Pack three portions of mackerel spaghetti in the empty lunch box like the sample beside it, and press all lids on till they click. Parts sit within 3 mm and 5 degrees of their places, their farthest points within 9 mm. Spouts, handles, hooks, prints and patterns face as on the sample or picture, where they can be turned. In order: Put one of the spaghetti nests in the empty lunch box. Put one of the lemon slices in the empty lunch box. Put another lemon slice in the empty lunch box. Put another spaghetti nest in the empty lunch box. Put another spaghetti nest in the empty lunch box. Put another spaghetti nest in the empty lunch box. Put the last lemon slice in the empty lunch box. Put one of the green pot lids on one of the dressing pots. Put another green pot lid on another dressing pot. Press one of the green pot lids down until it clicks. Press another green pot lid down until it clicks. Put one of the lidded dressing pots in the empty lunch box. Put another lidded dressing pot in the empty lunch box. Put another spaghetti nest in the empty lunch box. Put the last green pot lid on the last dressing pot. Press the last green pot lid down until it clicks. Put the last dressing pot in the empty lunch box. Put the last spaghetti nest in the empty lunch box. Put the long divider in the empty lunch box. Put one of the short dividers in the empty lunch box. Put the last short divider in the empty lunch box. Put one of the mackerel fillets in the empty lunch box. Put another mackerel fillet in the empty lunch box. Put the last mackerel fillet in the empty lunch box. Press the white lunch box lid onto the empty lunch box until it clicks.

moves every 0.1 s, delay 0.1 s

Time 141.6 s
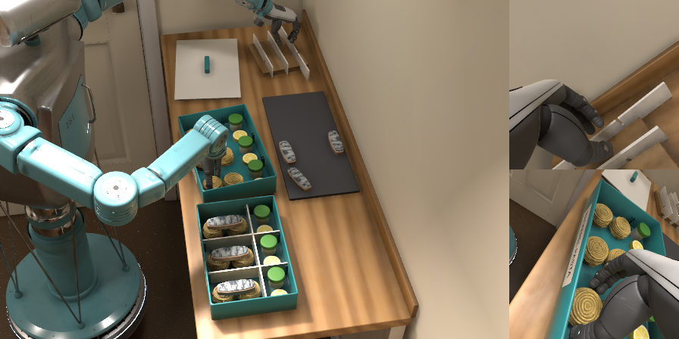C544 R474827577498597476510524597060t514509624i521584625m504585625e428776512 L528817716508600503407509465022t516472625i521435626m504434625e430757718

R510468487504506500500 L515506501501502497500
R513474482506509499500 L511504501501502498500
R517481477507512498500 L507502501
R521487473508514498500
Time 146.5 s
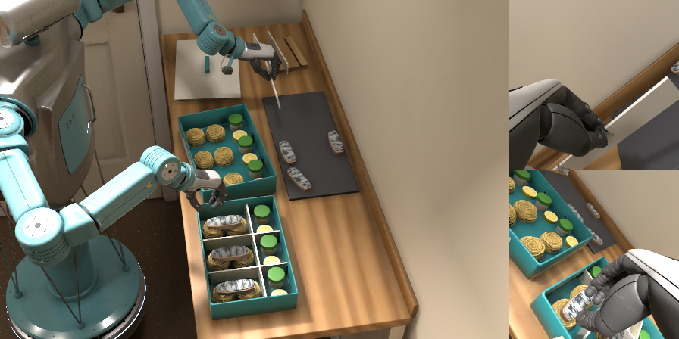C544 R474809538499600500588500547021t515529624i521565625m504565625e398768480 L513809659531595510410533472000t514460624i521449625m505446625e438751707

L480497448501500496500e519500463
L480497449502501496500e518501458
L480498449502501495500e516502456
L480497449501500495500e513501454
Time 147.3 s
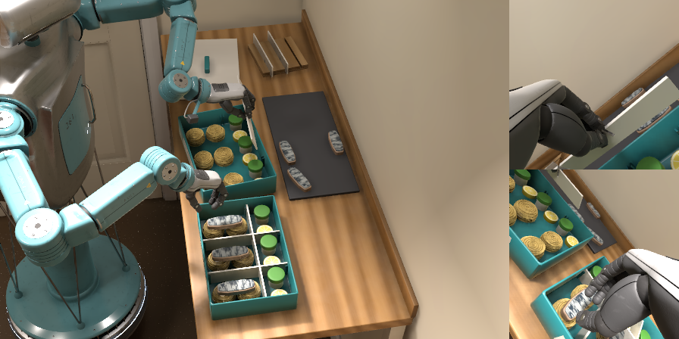C544 R474810538499600500588501547021t515529624i521565625m504565625e398769480 L496807615544589514415546474000t514460624i521449626m505446625e451753671

L484505461501500497500e498508458
L489507472501500498500
L493511483501501498500
L497507493t512450463
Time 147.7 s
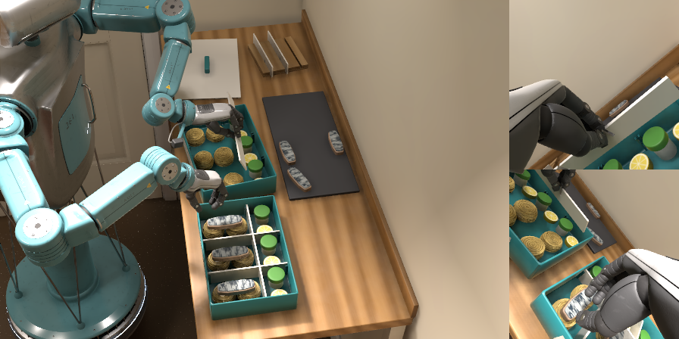C544 R474810538499600500588500547021t515529624i521565625m504565625e398769480 L489808598549586515418551475000t514460624i521449626m505446625e451756653

hold
hold
L501500499501495501500
L501500498502490501500
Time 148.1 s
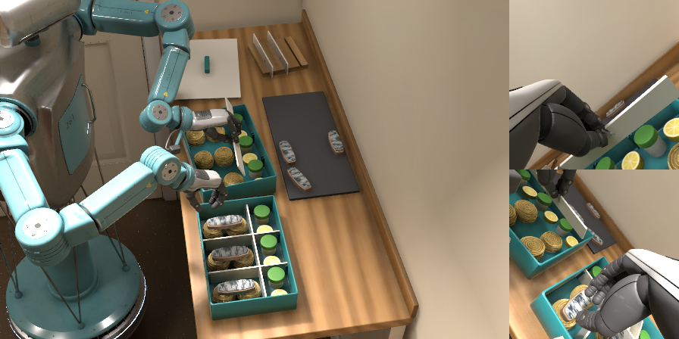C544 R474809538500600500588500547021t515529624i521565625m504565625e398769480 L489810596550585515418552476000t515460624i521449626m505446625e450757651

L501501498503489501500e496513485
L501500499502491501500
hold
L500500500501499500500
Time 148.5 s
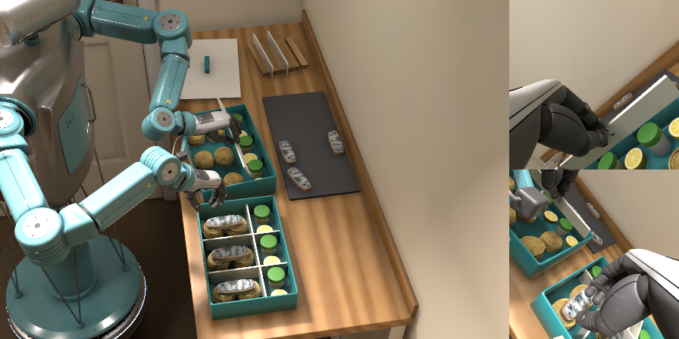C544 R474809538500600500588500547021t515529624i521565625m504565625e398768480 L489810596546585525421552466000t515459624i521449626m505446625e449761645

hold
hold
L499503501502500500500
L498506503503501501500e500507499
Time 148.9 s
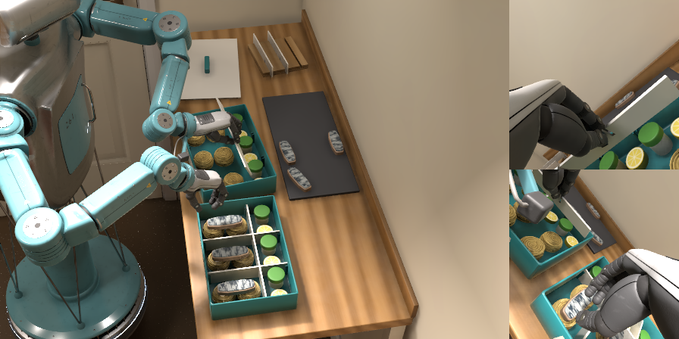C544 R474809538499600500588500547021t515529624i521565625m504565625e398768480 L489810596546585526422552466000t515459624i521449626m505446625e449761644

L499508502503501501500e500509501
L500508500e500509500
L500507497e499508498
L501505496e499508498
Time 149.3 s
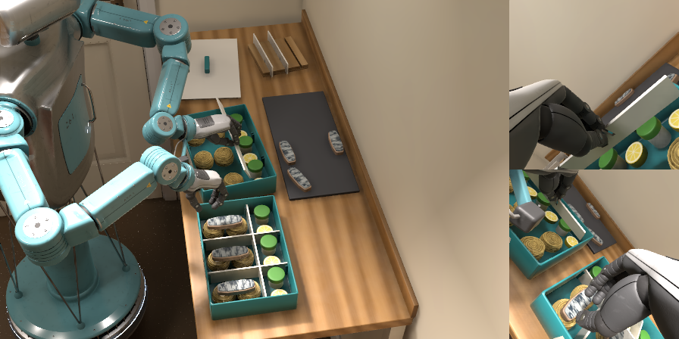C544 R474809538499600500588500547021t515529624i521565625m504565625e398768480 L489813596545585529421553469000t515459624i521449626m505446625e449765644

L501504498499500499500e499508500
L500506500498500499500e500508502
L500509501e500510503
L499511502498500500500e500512504
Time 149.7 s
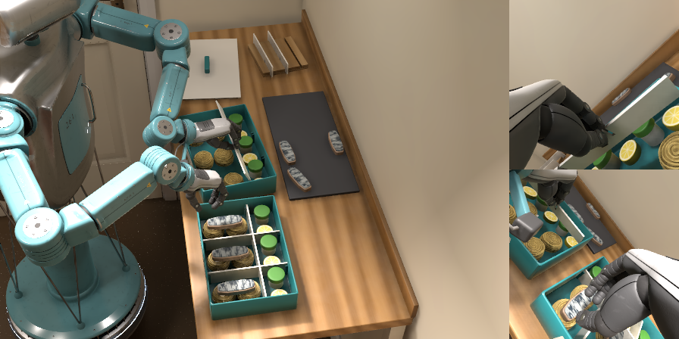C544 R474809538500600500588500547021t515529624i521565625m504565625e398768480 L489815596546585527422553468000t515459624i521449626m505446625e448768644

L499508501
hold
L500500500
hold
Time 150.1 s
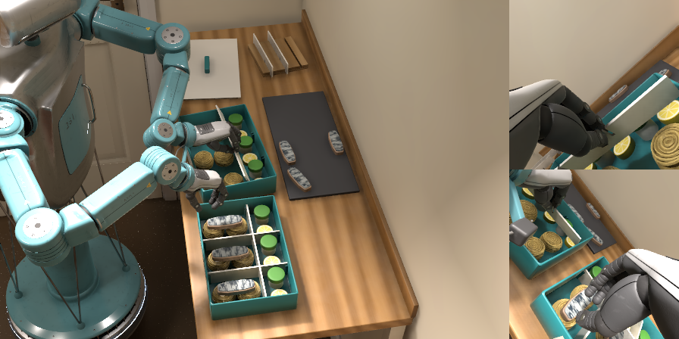C544 R474809538500600500588500547021t515529624i521565625m504565625e398769480 L489818596546585526422552467000t515459624i521449626m505446625e448771645

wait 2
L501500499
L501503499
L500505500
L500506500
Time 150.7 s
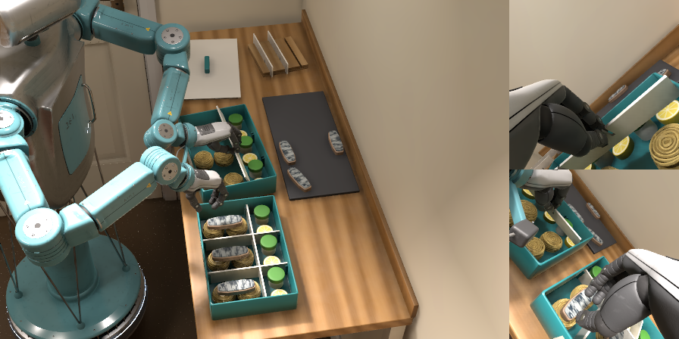C544 R474809538499600500588500547021t515529624i521565625m504565625e398769480 L489819596546585526421552467000t515459624i521449626m505446625e448772645

L501504500500501501500t513450464m501518489
L502501501498501506500
L504498502496500512500
L506498502496500517500m502517490
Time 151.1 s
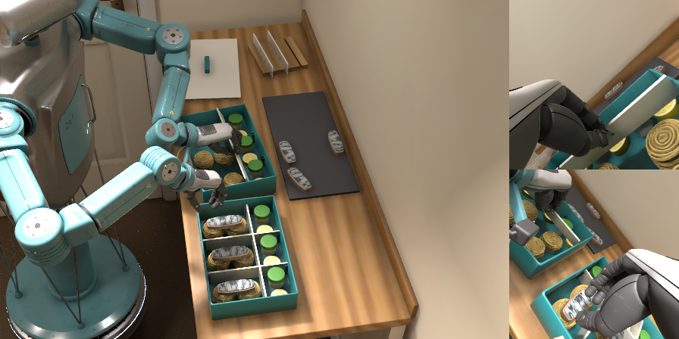C544 R474809538500600500588500547021t515529624i521565625m504565625e398769480 L489820596541588524418547466000t515460624i521449626m503446625e448772646

L507498502495500518500
L507499502495500517500
L506500502495500515500
L505501501497500511500
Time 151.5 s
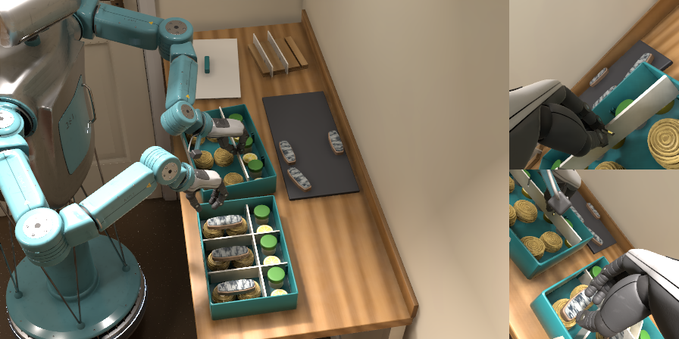C544 R474809538499600500588500547021t515529624i521565625m504565625e398769480 L491820597517597517409522464000t515460624i521449626m504446625e450771651

L504502501498500506500
L502503500499500503500
L501504501
L500503500
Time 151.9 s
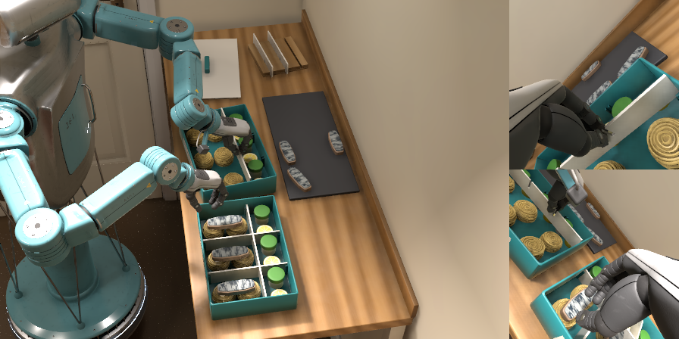C544 R474809538499600500588500547021t515529624i521565625m504565625e398769480 L492821597508599515408513464000t515460624i521449626m504446625e450771652

hold
L500500500
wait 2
L500503500
L500507500
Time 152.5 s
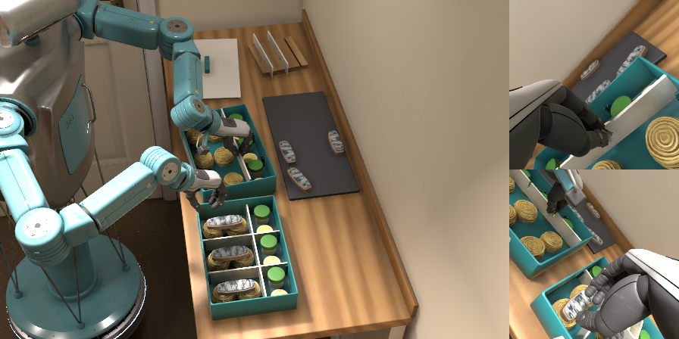C544 R474809538499600500588500547021t515529624i521565625m504565625e398769480 L492822597508599515408513464000t515460624i521449626m504446625e450771652

L500509500
L500509500
L500508500
L500506500
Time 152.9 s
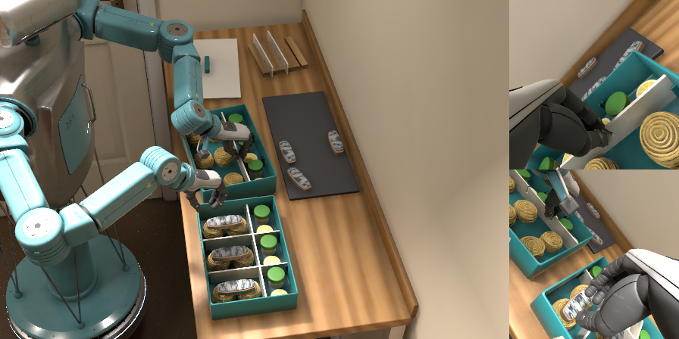C544 R474809538499600500588500547021t515529624i521565625m504565625e398769480 L492826597508599515408513464000t515460624i521449626m504446625e450773652

hold
hold
hold
L500501500t507471486i498518491m501509495
Lt499500500i500501500m500501500
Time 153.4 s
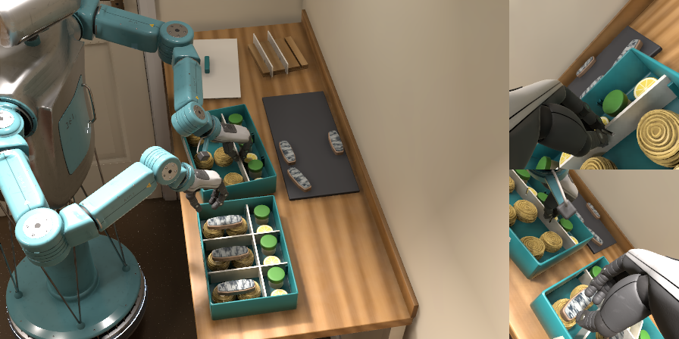C544 R474809538499600500588500547021t515529624i521565625m504565625e398769480 L492827597508599515408513464000t515460624i521449626m504446625e449774652

L500501500t500501500i500499500m500499500
Lt500501500i500499500m500499500
L500499500t501501499i500498499m500498499
L500495500t501501499i500498499m500497499
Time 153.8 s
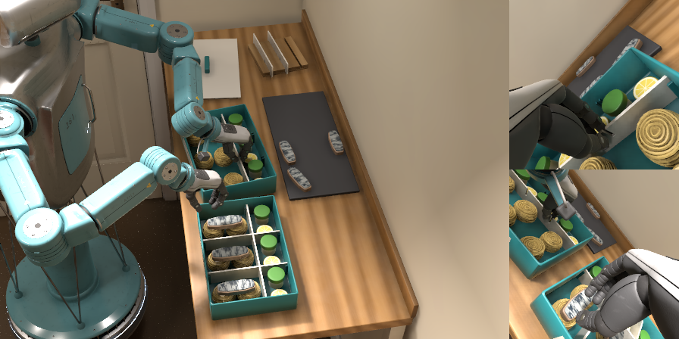C544 R474809538499600500588500547021t515529624i521565625m504565625e398769480 L492827597508599515408513464002t514463625i521446626m504444625e449774652

L500489500t501508499i500491499m500491500
R501500501500501500500 L499486501t500511500i500488500m500489501
R508500505501505499500 L490487504499499501500t500508500i500490500m500493501
R518501510502509499500 L480489508498498501500t500503500i500495500m500498500e503493512
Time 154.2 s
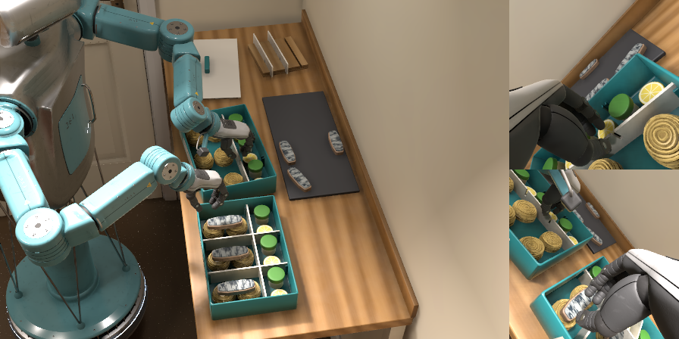C544 R474809539500600500589500545021t515529624i521565625m504565625e398769480 L492823597508599514408513464019t515470624i521437625m504435625e450773652

R530503518503515500500 L467488513497497502500e504485518
R540504523504521499500 L456485516495497503500e505475521
R546504527505525498500 L449483519494496503500e504467522
R550504530506527497500 L447483521495496504500e501461518
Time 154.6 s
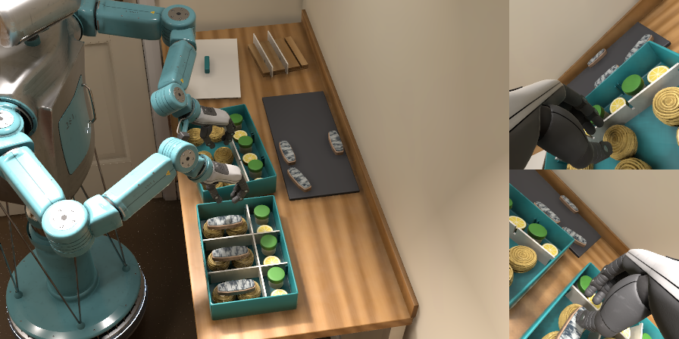C544 R488811547501600506598498522021t515529624i521565625m504565625e409771487 L476817602506599508409509459022t515472624i521435625m504435625e451766660

R552503531506528496500 L452484519495496504500e499463514
R551504531505528495500 L459486516496497503500e498468511
R550505530504527495500 L469490512497497503500e497474505
R548504529504526495500 L478493508498498503500e496478501
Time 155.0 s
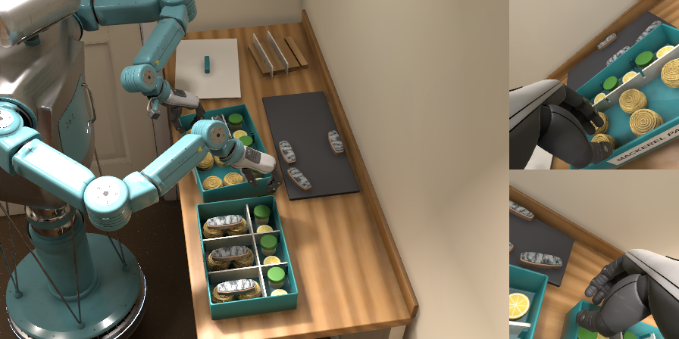C544 R510812560510599512598493482021t515529624i521565625m504565625e425773506 L457811610502600501411502455022t515472624i521435625m504435625e451752666

R542504526503523495500 L488496504
R535503522502519495500
R526502516501514496500 L500500500
R519501511500510497500
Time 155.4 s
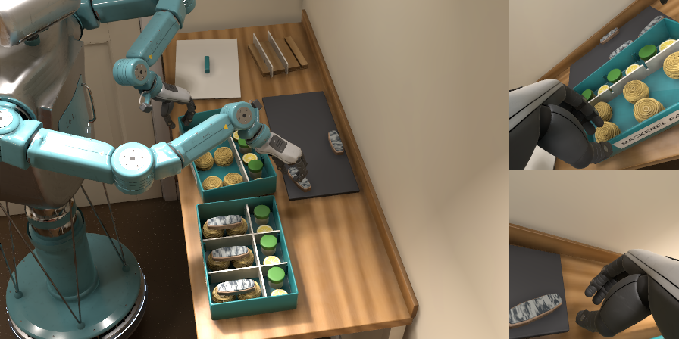C544 R527814571519598512587489452021t515529624i521565625m504565625e436773532 L452809611500600500411500454022t515472624i521435625m504435625e450746667

R510501505500506498500
hold
R500500500500500499500
hold
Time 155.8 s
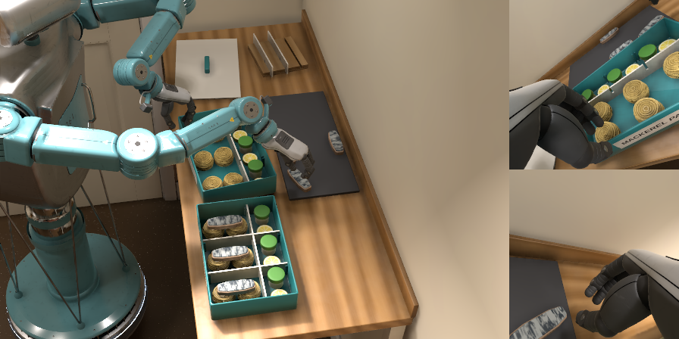C544 R531814572521597510583487446021t515529624i521565625m504565625e437772542 L452809611500600500411500454022t515472624i521435625m504435625e450746667

hold
B500500501
B501499506
B503499515
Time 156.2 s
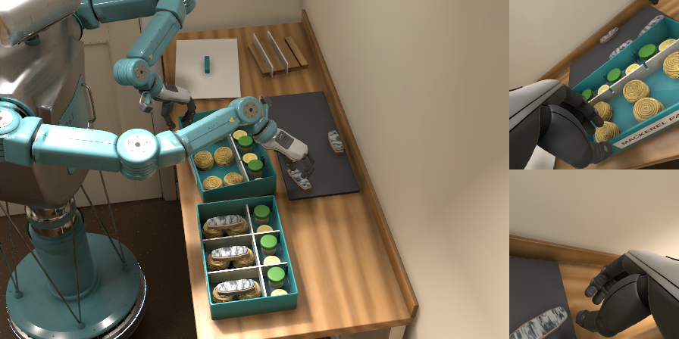C544 R531814573522597510583487446021t515529624i521565625m504565625e437772542 L452809611500600500412500453022t515472624i521435625m504435625e450746667

B506499525
B508499535
B510498545
B512497554
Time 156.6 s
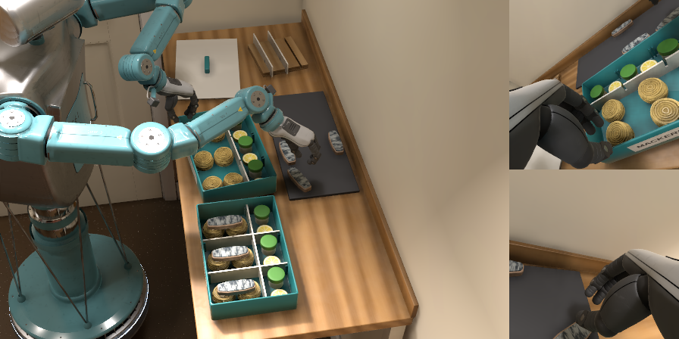C544 R536814588521597512588487454021t515529624i521565625m504565625e444772548 L454809620500600500416500446022t515472624i521435625m504435625e448746673

B513497561
B514498567
B515498572
B516497575
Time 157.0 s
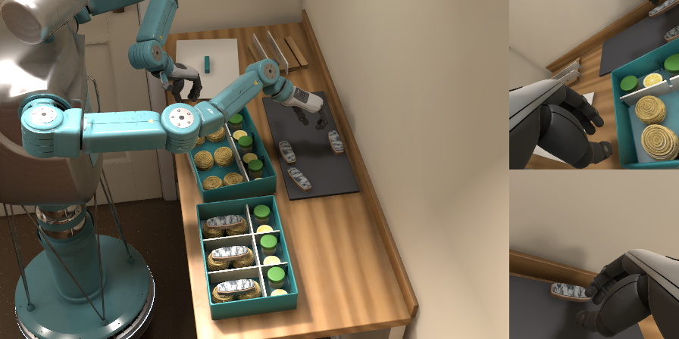C544 R542814623518597516595487472021t515529624i521565625m504565625e459772564 L456809638500600500428500431022t515472624i521435625m504435625e440746689

B517497577
B517497577
B517497576
B516497574
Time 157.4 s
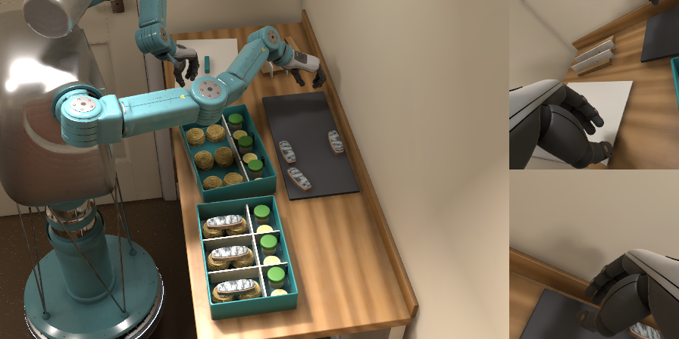C544 R541814666514597520599487495021t515529624i521565625m504565625e473772589 L453809660500600500447500415022t515472624i521435625m504435625e426746706

B515497570
B514498565
B512498558
B511498550
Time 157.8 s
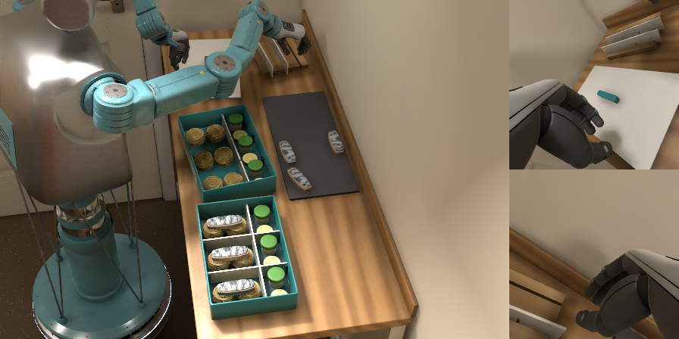C544 R531814703509597522598487516021t515529624i521565625m504565625e481772615 L446809679500600500466500406022t515472624i521435625m504435625e409746718

B509498541
B507498532
B504499522
B502500512
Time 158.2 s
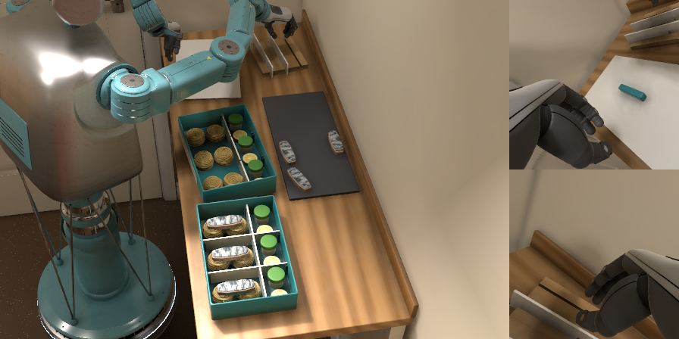C544 R522814723507597523595487527021t515529624i521565625m504565625e483772631 L441809689500600500477500403022t515472624i521435625m504435625e398746724

hold
hold
hold
hold
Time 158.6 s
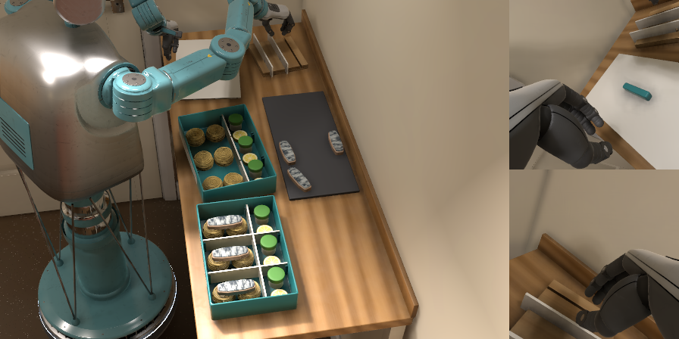C544 R520814724506597523595487529021t515529624i521565625m504565625e483772633 L440809690500600500478500402022t515472624i521435625m504435625e396746724

hold
R499508501
R499516502
R499521503500499500500
R499521502
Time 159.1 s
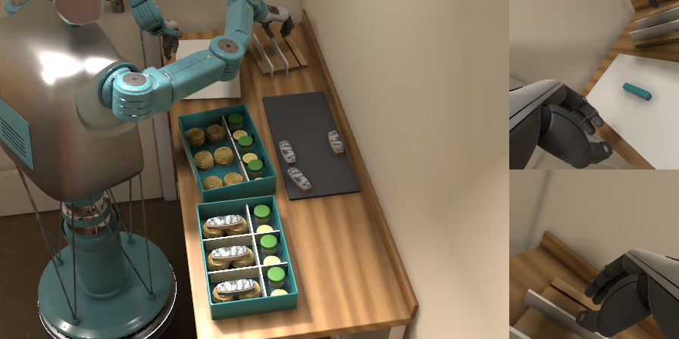C544 R520817725506597523595487529021t515529624i521565625m504565625e482774634 L440809690500600500478500402022t515472624i521435625m504435625e396746724

R499520502
R499517502
R499512502
R499509501
